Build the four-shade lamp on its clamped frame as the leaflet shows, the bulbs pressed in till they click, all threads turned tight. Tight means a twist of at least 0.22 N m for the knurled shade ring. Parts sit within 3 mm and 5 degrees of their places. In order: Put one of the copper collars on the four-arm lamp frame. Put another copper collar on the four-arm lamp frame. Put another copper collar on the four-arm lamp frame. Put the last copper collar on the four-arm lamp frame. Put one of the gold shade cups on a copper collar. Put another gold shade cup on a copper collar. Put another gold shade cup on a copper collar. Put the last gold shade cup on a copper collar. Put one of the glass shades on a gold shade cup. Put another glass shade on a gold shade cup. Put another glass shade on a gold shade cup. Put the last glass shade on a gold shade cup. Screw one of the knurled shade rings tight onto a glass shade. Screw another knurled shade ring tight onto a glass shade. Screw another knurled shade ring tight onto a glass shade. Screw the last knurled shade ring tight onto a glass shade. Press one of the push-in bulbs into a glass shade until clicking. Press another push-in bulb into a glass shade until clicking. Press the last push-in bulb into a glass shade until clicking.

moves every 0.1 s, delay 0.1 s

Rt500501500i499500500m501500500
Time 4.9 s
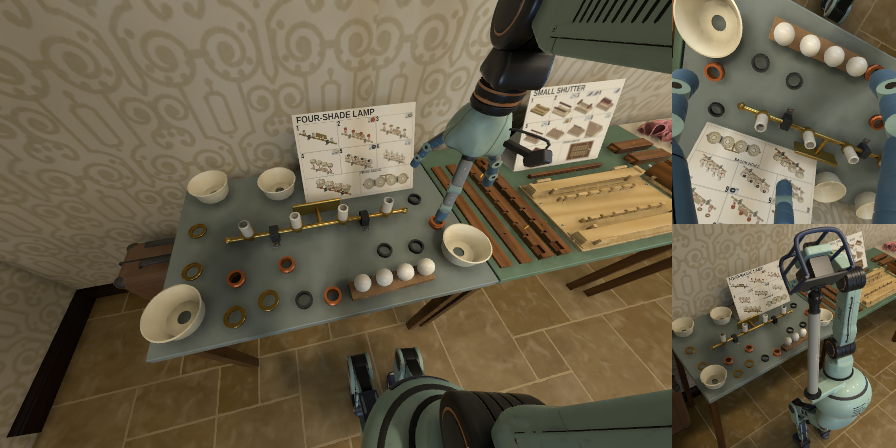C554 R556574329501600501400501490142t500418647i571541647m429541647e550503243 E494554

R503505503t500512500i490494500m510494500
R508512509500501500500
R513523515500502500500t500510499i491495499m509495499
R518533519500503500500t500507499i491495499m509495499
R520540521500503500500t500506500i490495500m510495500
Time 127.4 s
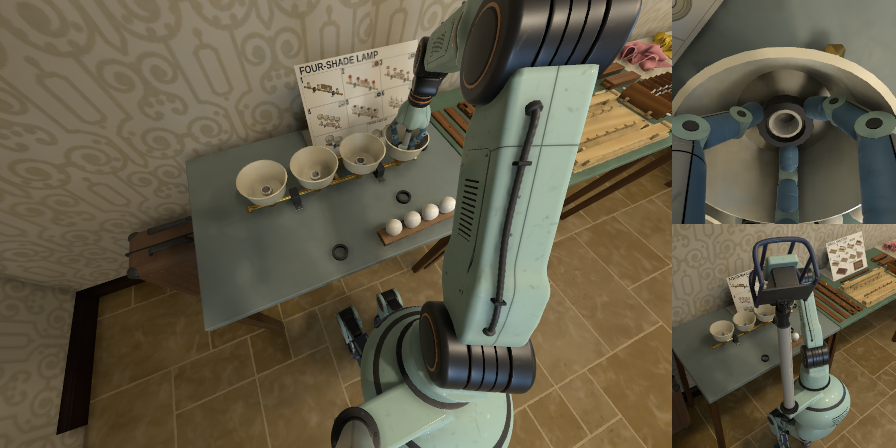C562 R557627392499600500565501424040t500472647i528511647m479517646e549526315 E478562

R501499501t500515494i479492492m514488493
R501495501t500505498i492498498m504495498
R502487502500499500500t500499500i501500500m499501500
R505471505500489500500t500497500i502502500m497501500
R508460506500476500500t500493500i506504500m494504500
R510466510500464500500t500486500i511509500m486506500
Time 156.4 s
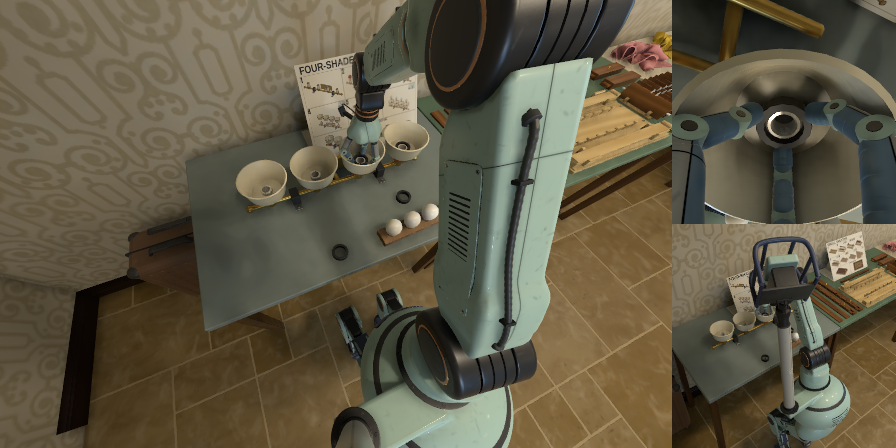C562 R522627379500600500600500509040t500472646i525514646m475513647e535520306 E478562

R500500501500547499500
R500500501500536499500
R500500502499520499500t500519492i474492489m521485489
R500500502499507499500i473494489m519483489
hold
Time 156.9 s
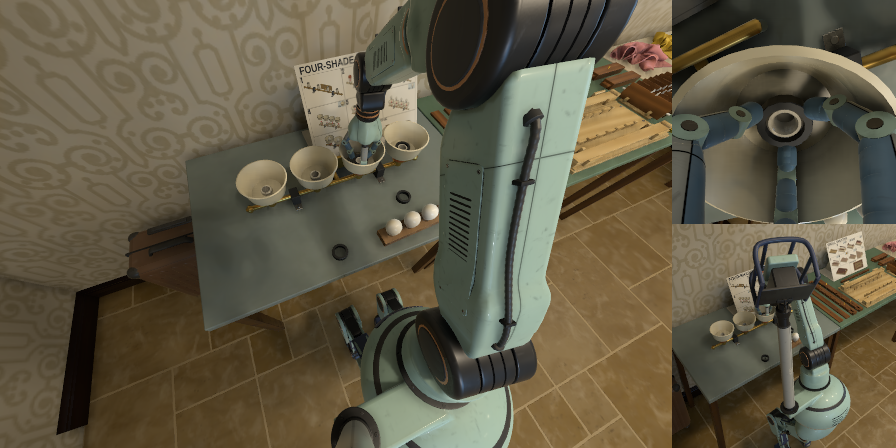C561 R522627378499600500586501448040t500472646i527511646m478516646e536520306 E478562

hold
R501495502t500510496i486496495m510491495
R501487502500500498500t500501500i500499500m501500500
R505471500500492499500t500498500i502501500m499501500
R511459495500482500500t500494501i506502501m495503500
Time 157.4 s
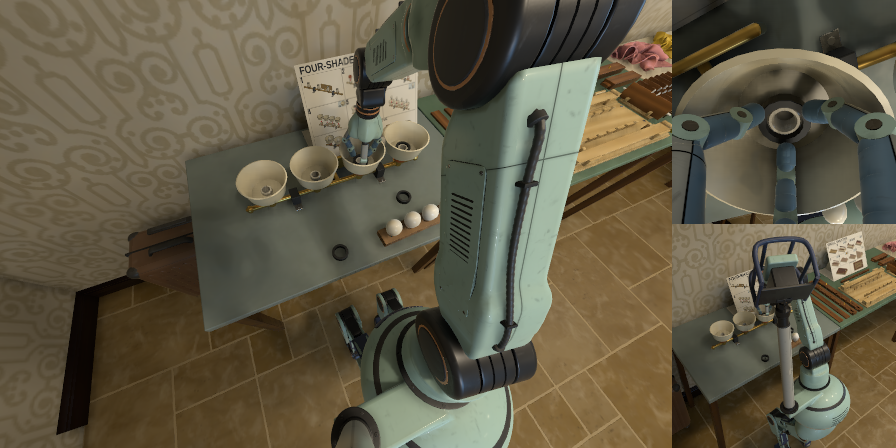C562 R522624378500600500586500449037t500474646i525511646m479515646e536519304 E478562

R519464490500469500500t500484500i513509500m485508500
R525475487500457500500t500487500i510509500m486506500
R528486486500451500500i506507500
R528495486500451500500
R527500486499452500500m498500500
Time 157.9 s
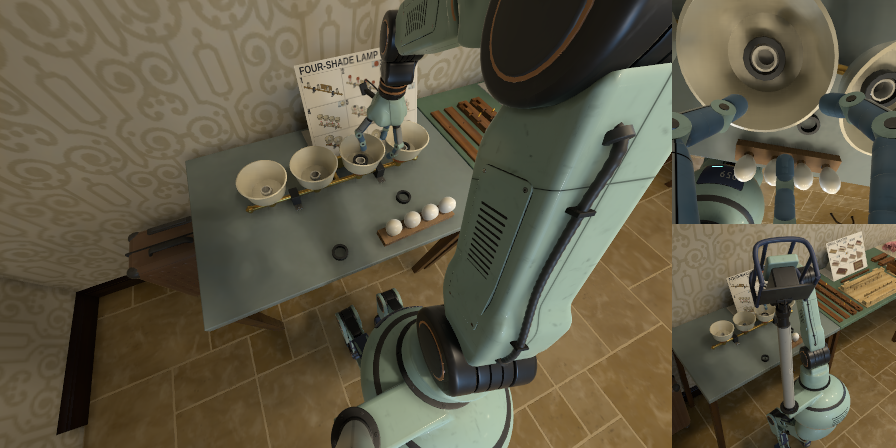C562 R534609372500600501598500519068t500458647i537520646m464522647e541512294 E478562

R527502485499451499500i500501500
R528506485500450500500
R528513486500450500500
R527527486500452500500
R524539487500456500500
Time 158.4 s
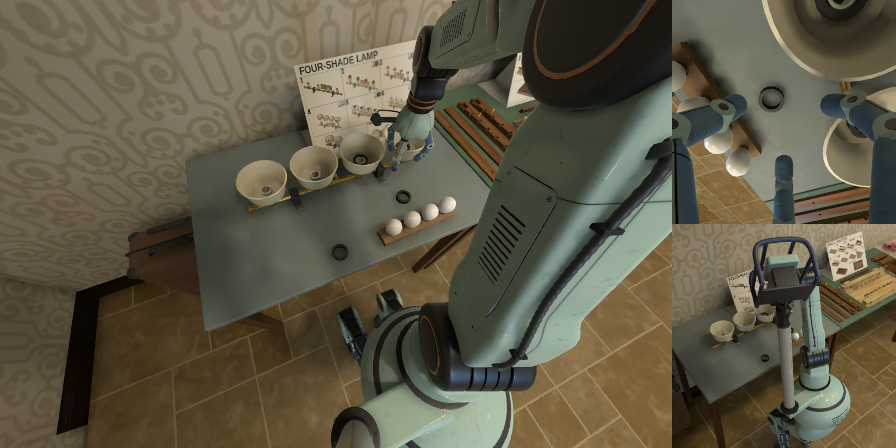C562 R549614364500600500543500590069t500457647i537521646m463521647e544509288 E478562

R520545489500464500500
R516546491500471500500
R511540494500479500500
R507529496501488499500
R503516498501494499500
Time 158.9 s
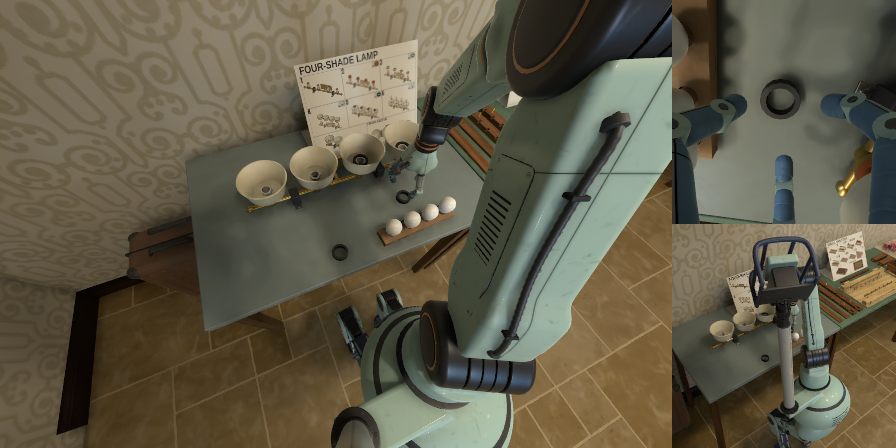C562 R558637359499600500489500599069t500457647i537521646m463521647e547513297 E478562

hold
R500500500
hold
R500501500t500505500i496498500m504498500
R500509500
R500518499t500505500i496498500m504497500
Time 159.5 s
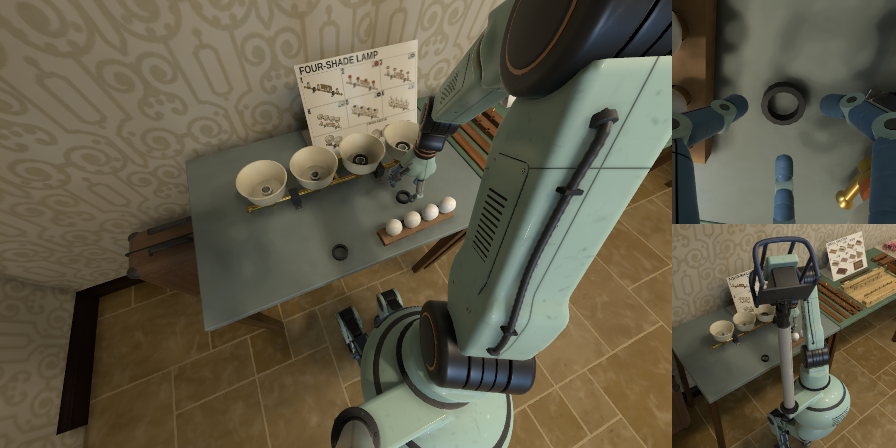C562 R559640359500600501486500599065t500460647i535520647m464521647e548514300 E478562

R500521500t500505500i496498500m504497500
R500518500t500505500i496497500m504497500
R500512500t500505500i496497500m504498500
R500507500t500505500i496498500m505498500
Rt500505500i496498500m504498500
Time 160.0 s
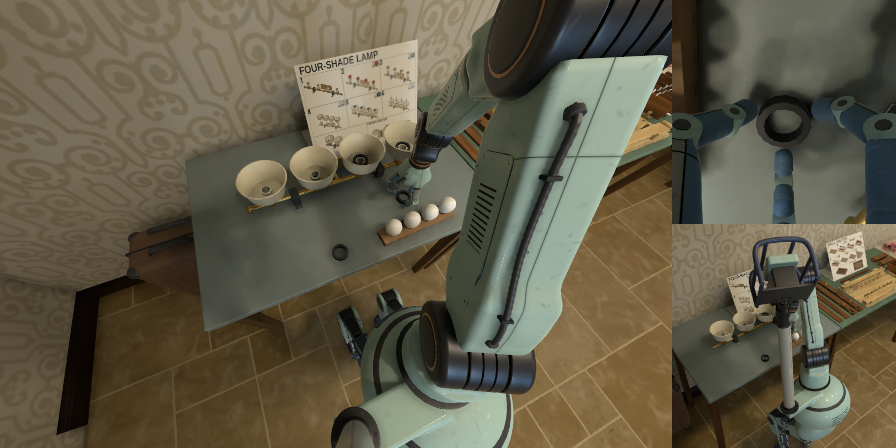C562 R559649359500600500485500599051t500467647i530517647m470517647e548518305 E478562

R500501500t500505500i496498500m504498500
Rt500505500i496498500m504497500
Rt500501500i499499500m501499500
Rt500506498i492495497m508495497
Rt500511496i485491494m515491494
R500499500t500515494i482489492m519489492
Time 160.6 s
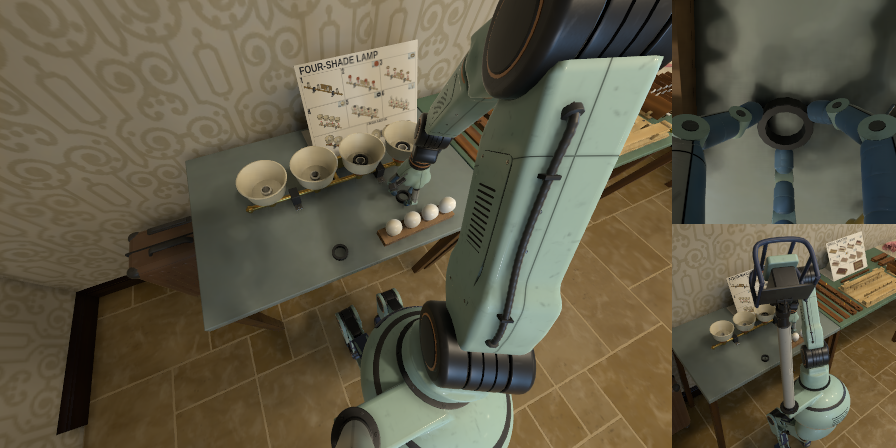C562 R559649359500600500486500599043t500472647i526515646m474515647e548519306 E478562

R497491498499497501500m518490492
R493482495499491501500
R483472490500479500500
R474466484500468500500
R469463483500460500500
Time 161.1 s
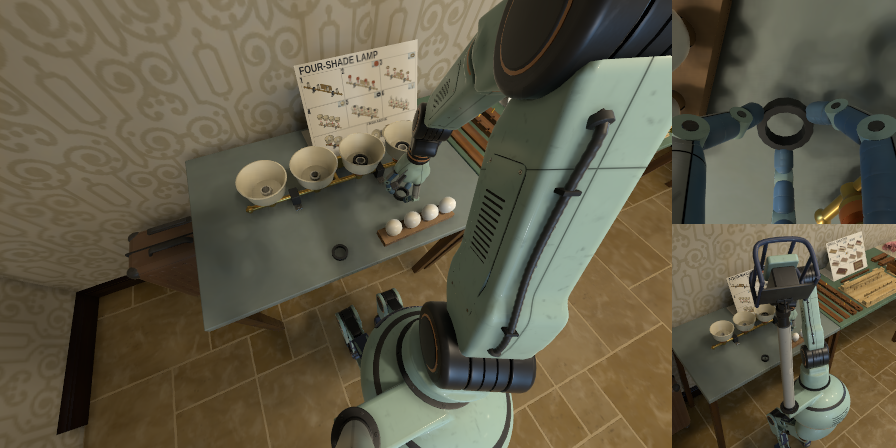C562 R553640355500600500463500593041t500473646i525515646m475515646e546514299 E478562

R466463484500456500500
R464463486500454501500
R462464488499452501500
R462471492499450500500
R463479496499451501500
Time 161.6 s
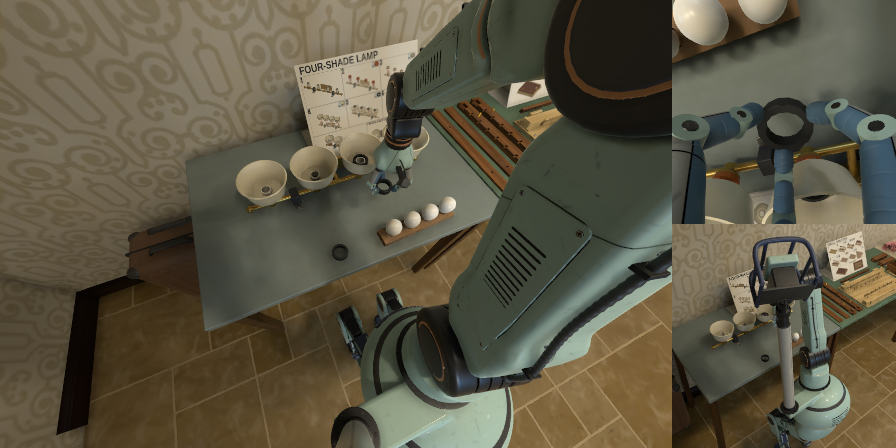C562 R533620348500600500405500532041t500473646i525515646m475515646e542506280 E478562

R463484499499452501500
R463486502500452501500
R463487505500450501500
R463487509500450501500
R462490513500450501500
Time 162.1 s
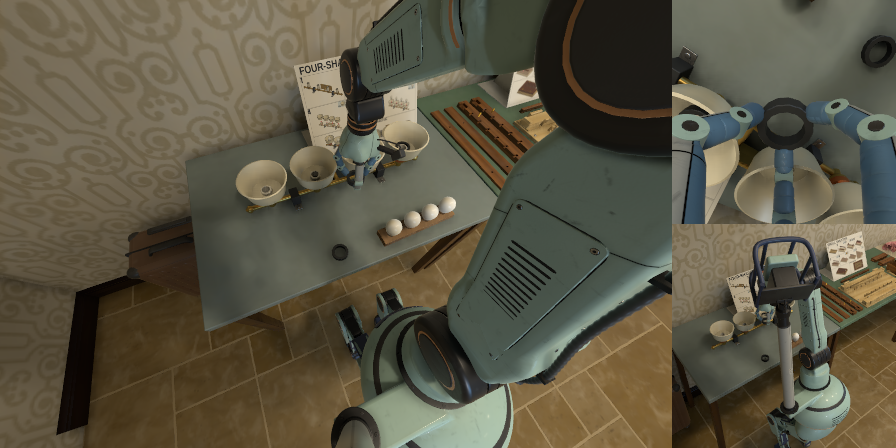C562 R513611349501600500418501442041t500473646i525515646m475515646e539505278 E478562

R463493516500450501500
R464498519500451501500
R465504522500452501500
R468517523500456501500
R474529521500463501500
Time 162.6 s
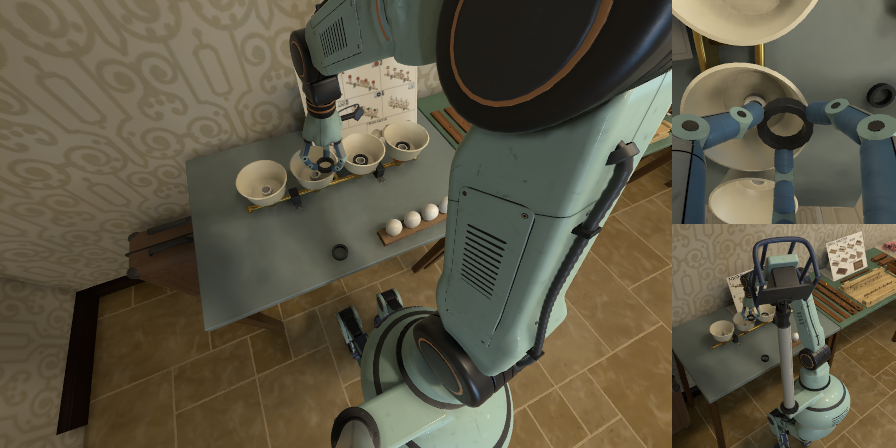C562 R493610359501600500498500400041t500473646i525515646m475515646e531511289 E478562

R482532515500475501500
R490527509501486501500
R496515504501494501500
hold
hold
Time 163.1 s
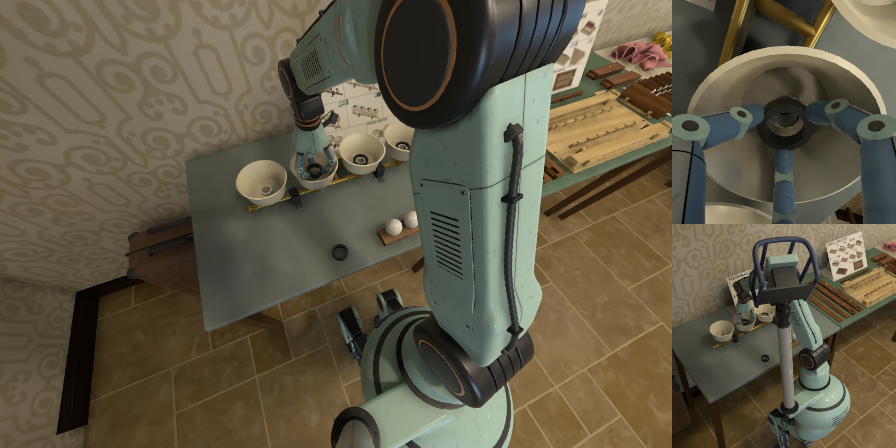C562 R486623365500600500532500405041t500473646i525515646m475515646e524519300 E478562

hold
R501504500
R501508499
R500509500
R500507500500503500500
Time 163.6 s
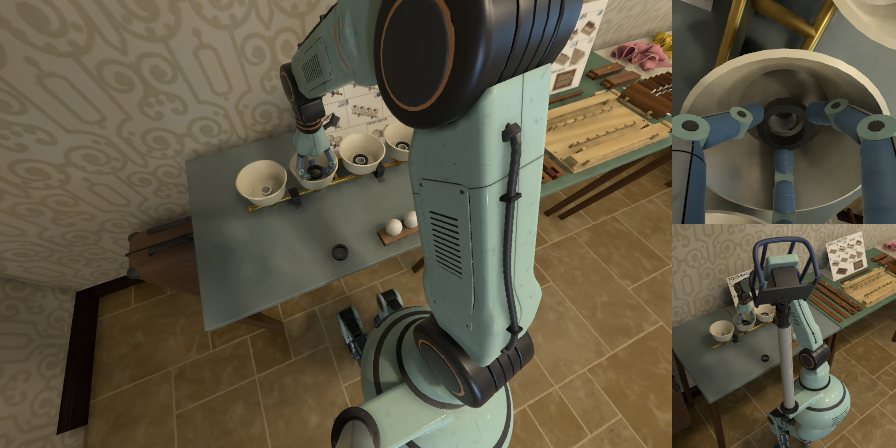C562 R486625365500600500532500405041t500473646i525515646m475515646e524519300 E478562

R500504500500523500500
R501502500500544500500
R501502500500553500500
R501502500500556500500
R501502500500556499500
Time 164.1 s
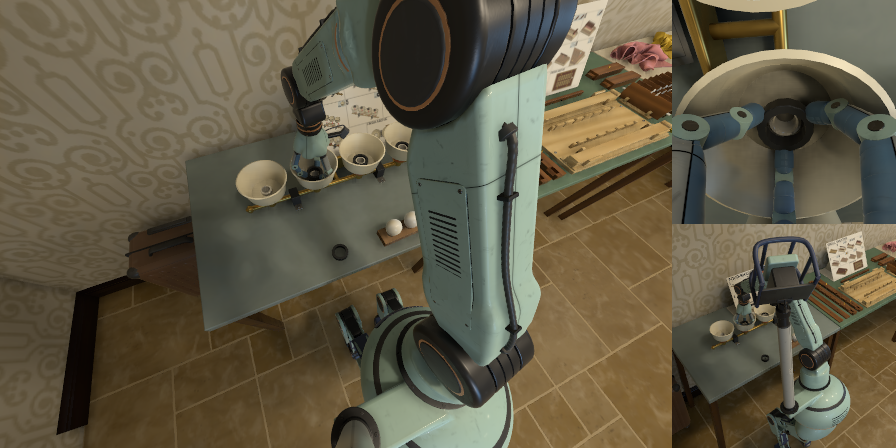C562 R486626365500600501468501405041t500473646i525514646m475515646e524519300 E478562

R500502500499556499500
R500502500499556500500
R500502500500556500500
R500502499500555499500
R500502500500556499500
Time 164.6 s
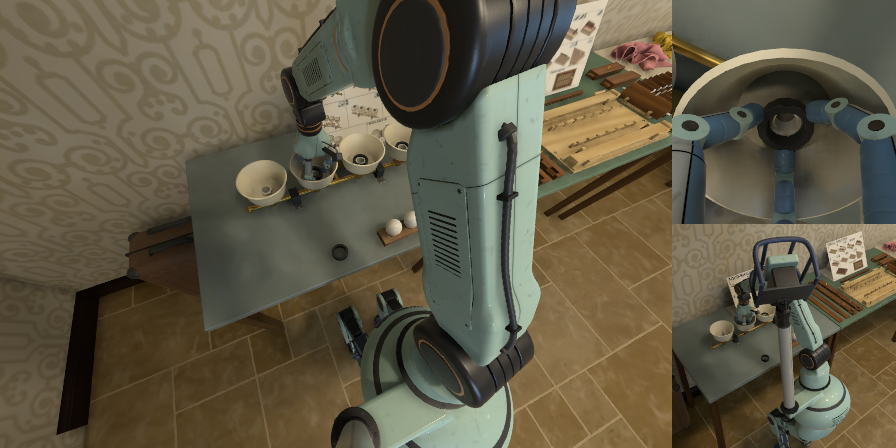C562 R486626365500600500402500480041t500473646i526514646m475515646e523520301 E478562

R500502500500557500500
R500502500500555500500t500513495i482492493
R500502500500556500500
R499502500500556500500
R499502501500555500500
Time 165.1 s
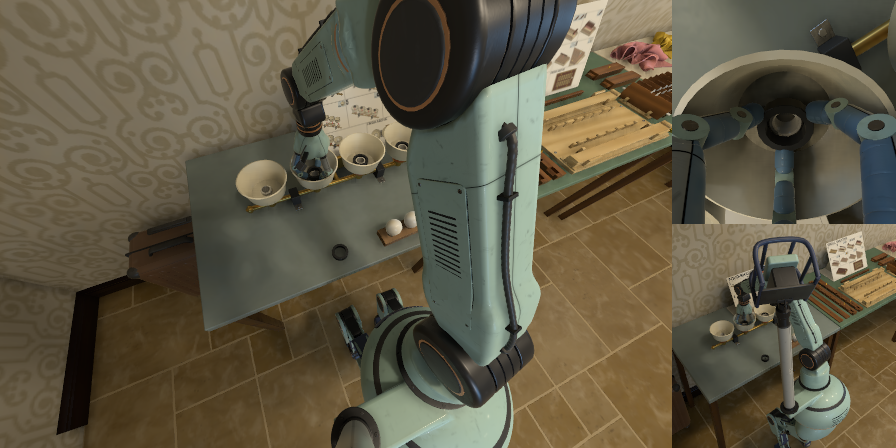C562 R486626365500600500434500576041t500473646i526514646m475515646e523520300 E478562

R500502501500555499500
R500502501500557499500
R500502501500556500500
R500502501500555500500
R500502501500555500500
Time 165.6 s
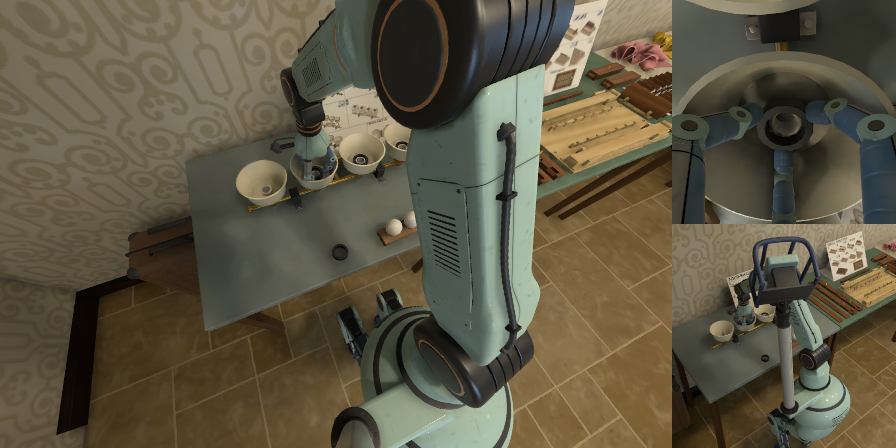C562 R486627365500600500533500594041t500472646i526514646m475514646e523520301 E478562

R500502501500555499500
R500502501500556499500
R500502501500556499500
R501502501500556500500
R501502501500556500500
